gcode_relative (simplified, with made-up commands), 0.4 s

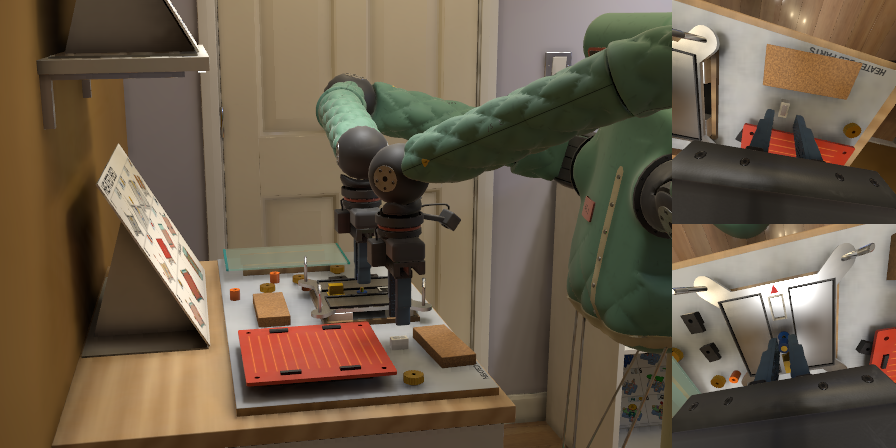R 656 186 70, 0 0 -100, -6 100 0, 14. L 634 382 68, 0 0 -100, -5 100 0, 28. Base. Camera 899 1602 501, -14 -96 -23, -99 14 -1

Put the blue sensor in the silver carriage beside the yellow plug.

T1 G91 G1 X0.1 Y-0.2 Z-0.4 A0.0 B0.0 C0.0 S0.0
T2 G91 G1 X-0.1 Y0.3 Z-2.1
